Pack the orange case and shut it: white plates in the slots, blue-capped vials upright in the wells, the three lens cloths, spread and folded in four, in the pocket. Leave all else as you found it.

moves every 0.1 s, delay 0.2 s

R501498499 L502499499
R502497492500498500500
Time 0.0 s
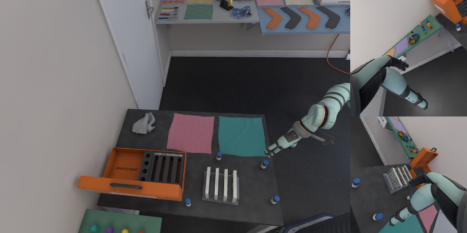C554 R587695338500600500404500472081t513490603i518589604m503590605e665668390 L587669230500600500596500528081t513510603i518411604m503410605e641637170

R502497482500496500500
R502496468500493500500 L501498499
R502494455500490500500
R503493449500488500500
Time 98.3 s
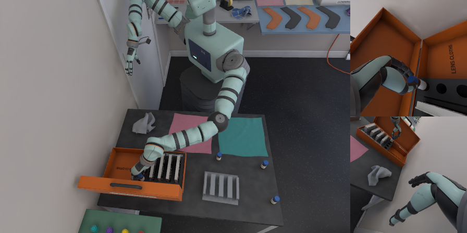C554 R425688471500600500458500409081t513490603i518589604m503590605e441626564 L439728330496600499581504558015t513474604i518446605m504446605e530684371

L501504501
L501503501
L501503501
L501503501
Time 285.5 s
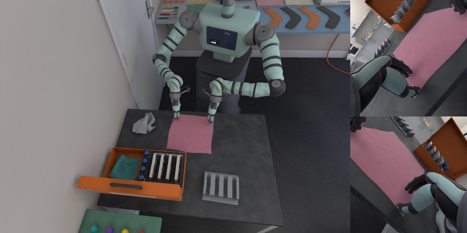C554 R482753432500600497490497400036t513515604i518563605m504564605e454717524 L531753424499600497526503597036t513485605i518437606m504436605e608695427

hold
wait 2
R500499500
R499499500
hold
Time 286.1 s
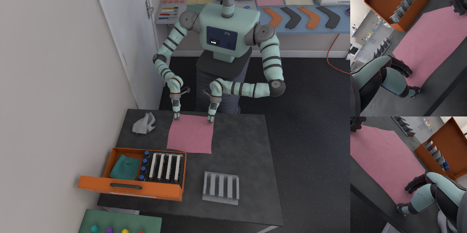C554 R482753432500600497490497401036t513515604i518563605m504564605e454717524 L531753424499600497526503597036t513485605i518437606m504436605e608695427

R500498501
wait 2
R501499501
R501500501 L500500501
R501502501
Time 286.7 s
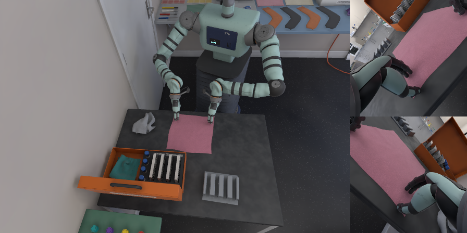C554 R482753432500600497490497401036t513515604i518563605m504564605e454717524 L531753424499600497526503597036t513485605i518437606m504436605e608695427

R500502501
R500503501 L501500501
hold
L500500500
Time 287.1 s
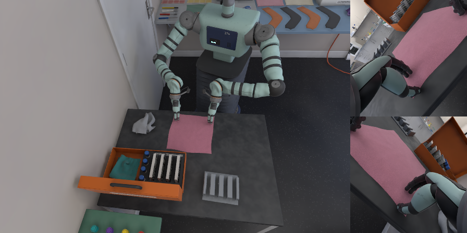C554 R482754432500600497490497401036t513515604i518563605m504564605e454718524 L531754424499600497526503597036t513485605i518437606m504436605e608696427

L500501500
L500501500
Rt500500501
hold
Lt500501500
hold
Rt500505500i500495500m500495500 Lt500494500i500506500m500505500
hold
R500502501t500506500i500495500m500495500 Li500506500m500505500
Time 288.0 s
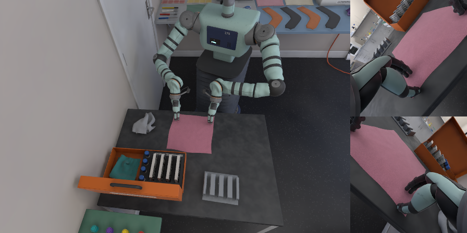C554 R482754432500600498490498400036t513515605i518563605m504564605e454717524 L531754424499600498526502597036t513485605i518437606m504437605e608696427

R500502500i500495500m500495500 Lt500494500i500506500m500505500
Rt500506500i500495500m500495500 L500500499t500494500i500506500m500505500
Rt500506499i500495500m500495500 Lt500493500i500506500m500505500
Rt500507499i500495500m500495500 Lt500493500i500507500m500506500
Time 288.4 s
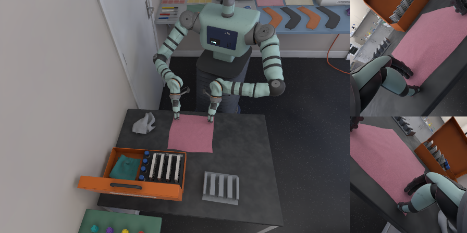C554 R482754432500600498490498400027t513518605i518557605m504557605e454717524 L531754424499600498526502597025t512481605i518445606m504443605e608696427

Rt500507499i500495500m500495500 L501501500t500493500i500507500m500506500
Ri500495500m500495500 Lt500492499i500507499m500506499
Ri500494500m500495500 Lt500491499i500507499m500506499
Rt500504500i500494500m500495500 Lt500492499i500506499m500505500
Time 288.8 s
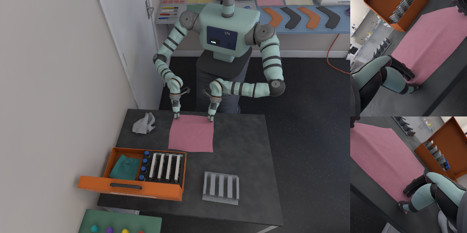C554 R482754432500600497490497400016t513523604i518551606m504552605e454717524 L531754424499600498526502597013t512476606i518452606m504449606e608696427

Rt500504500i500494500m500495500 L500500500t500493499i500505499m500504500
Rt500504500i500493499m500495500 Lt500493499i500505499m500505500
Rt500505500i500493498m500494500 Lt500493500m500505500
Rt499505500i500494498m500495500 L501501500t500498499m500505500
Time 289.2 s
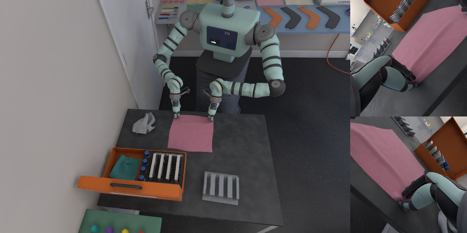C554 R482754432500600497490497401007t513526604i518545606m504547606e454718524 L531754424499600498526502597002t512470605i518457605m504455605e608696427

R500503501t499505500m500495500 L501501500i499501500m500505500
R500503501t500504499i500498499m500499499 Lt501487496i499508497m500503498
Rt501513496i499492497m500496498 Lt502478493i498512495m500505497
R500502501t502520492i498486494m500493496 Lt503472490i498515493m500506496
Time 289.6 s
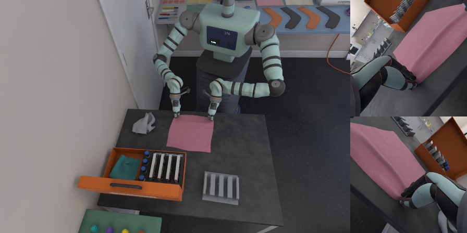C554 R482754432500600497490497401001t513528605i518542605m504541606e454718524 L531754424499600497526503597000t512471605i518458605m504460606e608696427

Rt502523491i497485493 L501500500t503474489
hold
L501501500t503476489i498516492
R500502501t502523491i497485493m502493496 Lt503478490
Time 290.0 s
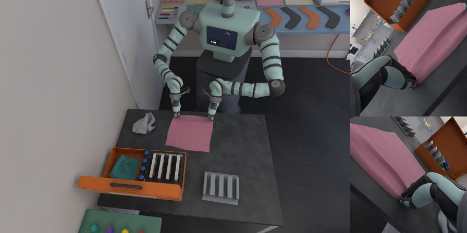C554 R482754432500600497490497400000t513529605i518541605m503541605e454718524 L531753424499600497526503597000t512466605i518458605m502460605e608696427

hold
Rm501492496
Li497515493
hold
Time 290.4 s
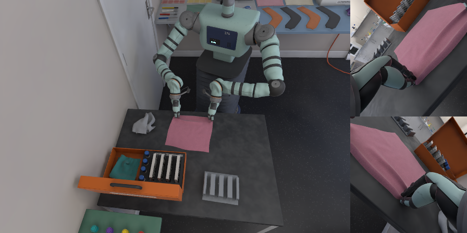C554 R482754432500600497490497401000t513529605i518541605m505541605e454718524 L531754424499600497526503597000t511464604i518459605m502460605e608696427

hold
R499502501
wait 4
L500500501
hold
hold
hold
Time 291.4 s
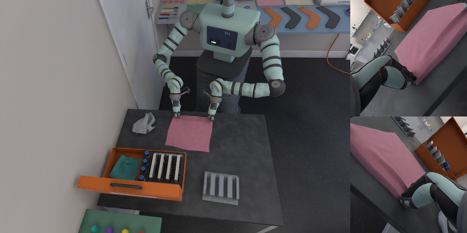C554 R482754432500600497490497401000t513529605i517540605m505539605e454718524 L531754424499600497526503597000t511464604i519460605m502460605e608696427

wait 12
R499494500501500501500 L500493499
R499486499 L500485498501499500500
R500475497501500500500 L500475497501499499500
R500467496501500500500 L500467496501500499500
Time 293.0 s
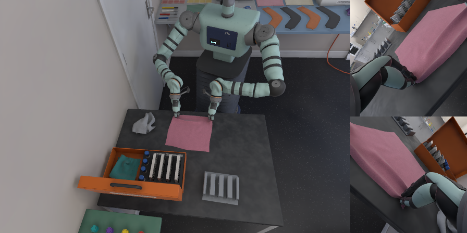C554 R481751431500600498490498400000t512529605i517540605m505540605e454716523 L531751423499600498525502597000t511464604i519460605m502459605e608694426

R500464494501500500500 L499465493
R499465491 L498466491501500500500
R498466488 L498467489
R498467487 L498467487
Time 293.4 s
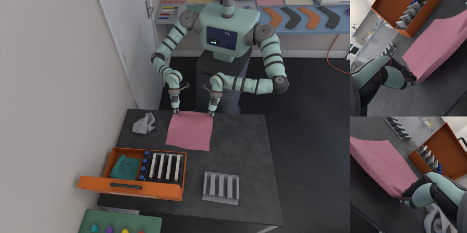C554 R481737428500600500490500400000t512529605i517540605m505539605e452709517 L530737420500600500525501597000t511464604i519460605m502459605e609686424

R498467487 L498467486
R499467486 L498467486
R499467486 L498467487
R498467487500500501500 L498468487
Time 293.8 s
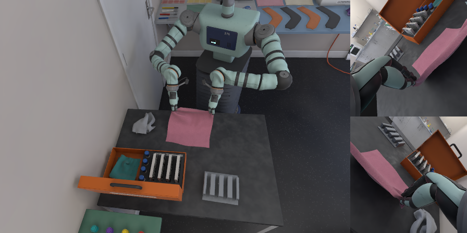C554 R480723422500600500490500400000t512529605i517540605m505539605e453701510 L529723413500600500525500597000t511464604i519460605m502459605e609677423

R498467487 L498467486
R498468487 L498467487
R498467487 L498467487
R498468487 L498468487
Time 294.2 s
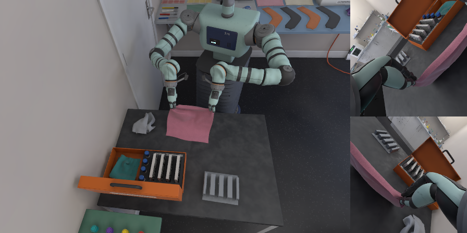C554 R479709415499600500490500400000t512529605i517540605m505539605e455691503 L528709407500600500525500597000t511464604i519460605m502459605e609669422

R499471488 L499471488
R499474490 L499475490
R499480493 L499480493
R500486496 L499486496
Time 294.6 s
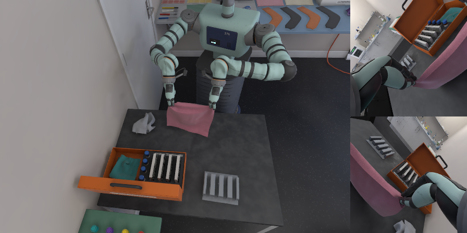C554 R478697409499600500491500400000t512529605i517540605m505539605e458682497 L527697401500600500525500597000t511464604i519460605m502459605e608663423

R500492499 L499492498
hold
hold
hold
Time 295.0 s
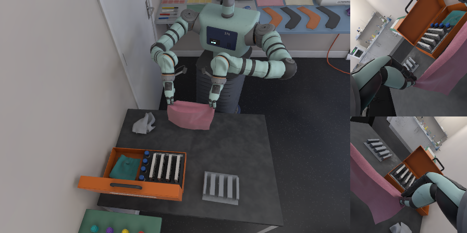C554 R478693408499600500491500400000t512529605i517540605m505539605e459679496 L527693400500600500525500597000t511464604i519460605m502459605e607661423

hold
hold
L501499502
hold
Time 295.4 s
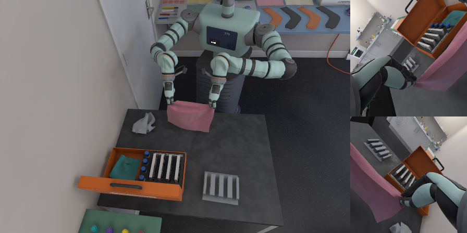C554 R478693408499600500490500400000t512529605i517540605m505539605e459679496 L527693400500600500525500597000t511464604i519460605m502459605e607661423

hold
hold
hold
hold
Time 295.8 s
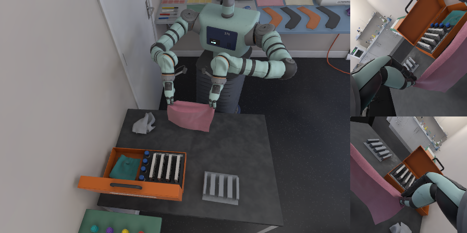C554 R478693408499600500490500400000t512529605i517540605m505539605e459679496 L527693400500600500525500597000t511464604i519460605m502459605e607661423

hold
hold
hold
hold
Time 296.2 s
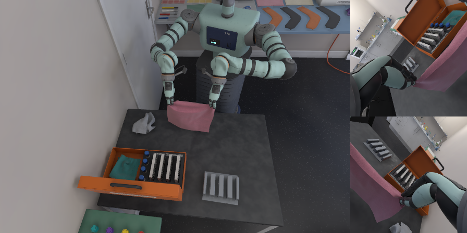C554 R478693408499600500490500400000t512529605i517540605m505539605e459679496 L527693400500600500525500597000t511464604i519460605m502459605e607661423

hold
hold
hold
hold
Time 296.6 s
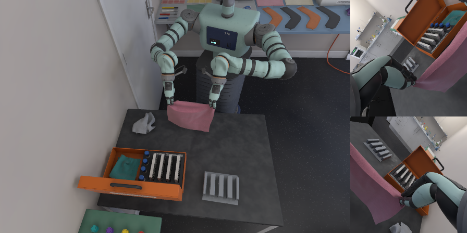C554 R478693408499600500490500400000t512529605i517540605m505539605e459679496 L527693400500600500525500597000t511464604i519460605m502459605e607661423

hold
hold
R504499498500501500500 L504497497500501500500
R509500494500502500500 L508496491
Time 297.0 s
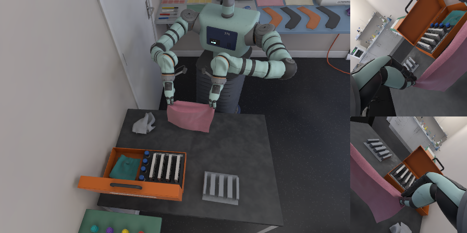C554 R478693408499600500490500400000t512529605i517540605m505539605e459679496 L527693400500600500525500597000t511464604i519460605m502459605e607661423

R514500489500503500500 L513496484500502500500
R519501486500503500500 L516495479500504500500
R520501485500504500500 L518495478500504500500
R519501485499504500500 L518495479499503500500
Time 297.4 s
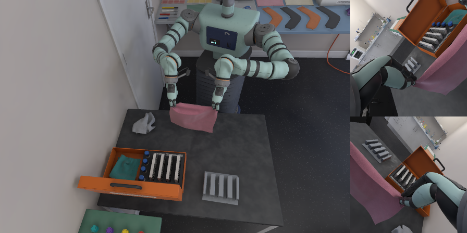C554 R483694403499600501487500401000t512529605i517540605m505539605e465678491 L532692393500600500529500596000t511464604i519460605m502459605e612663423

R519500485499504500500 L517495479499504500500
R518500486499504500500 L516494479500504500500
R516501487499503500500 L515495481500503500500
R514501489500503501500 L513495484499502500500
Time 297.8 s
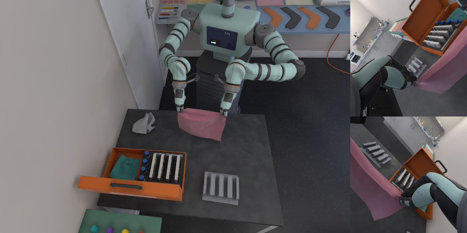C554 R491695396500600501481501402000t512529605i517540605m504539605e472675487 L538691384500600500534500594000t511464604i519460605m502459605e617664423

R511499493 L510495489499502500500
R507499496499501500500 L507497493
L503498497
R500499502
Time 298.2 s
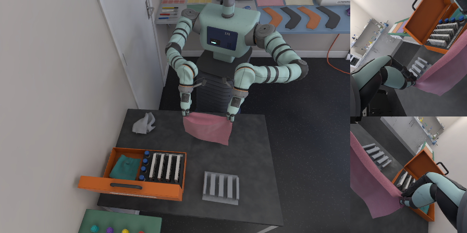C554 R497696391499600501478500403000t512529605i517540605m504539605e482671483 L544690376500600500537500593000t511464604i519460605m502459605e621665424

hold
hold
R500498502 L500498502500501500500
hold
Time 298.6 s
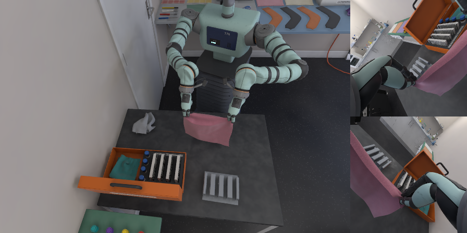C554 R497696391499600500477500403000t512529605i517540605m504539605e482672483 L544690376500600500537500593000t511464604i519460605m502459605e621665424

hold
hold
hold
B500501501
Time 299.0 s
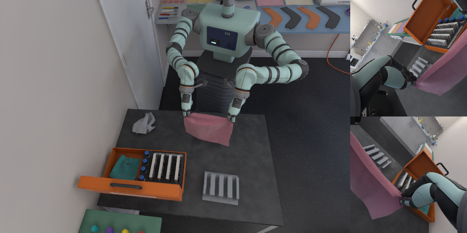C554 R497696390499600500478500403000t512529605i517540605m504539605e483671483 L544690376500600500538500593000t511464604i519460605m502459605e621665424

B503508505
B509521513
B514534522
B517545528
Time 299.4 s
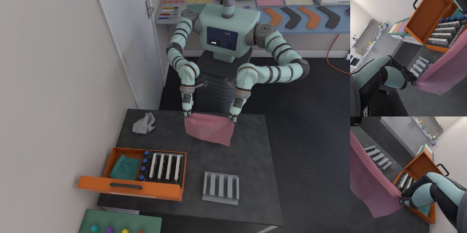C554 R501695387500600499479499402000t512529605i517540605m504539605e487671477 L549688374501600499536500593000t511464604i519460605m502459605e626665421

B520552532
B521554534
B520551533
B517544528
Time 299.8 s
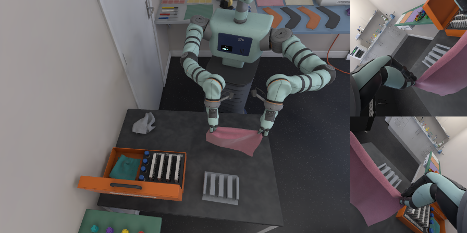C554 R534697362499600500489500401000t512529605i517540605m504539605e508671453 L582690353500600500527500596000t511464604i519460605m502459605e652665410

B513535522
B509522515
B504509506
hold
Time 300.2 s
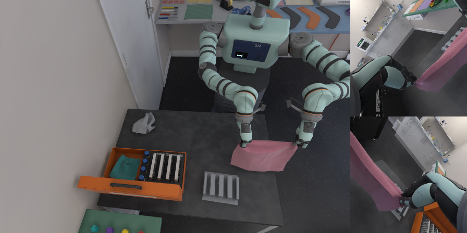C554 R557696348499600500496500400000t512529605i517540605m504539605e524672437 L606690343500600500520500598000t511464604i519460605m502460605e672665404

hold
hold
hold
hold
